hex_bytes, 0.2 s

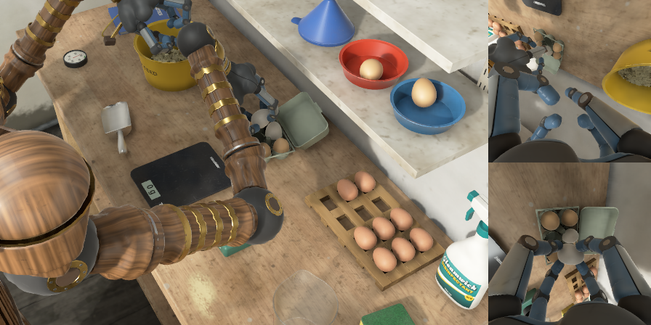R 46 1013 1109, 51 86 9, 79 -42 -45, 45, tips 0 -32 178, 31 0 177, 0 32 178, -30 -1 177. L -150 897 1256, 71 70 -5, -70 71 5, 15, tips 0 0 179, 35 0 132, 0 -34 132, -34 0 132. Camera 1122, 1 73 68, 100 -1 0

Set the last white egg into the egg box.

7F77ED822800800800D8A800800800800800800800800800800800800800800800800800800ED5800800800800800800800800800800800800
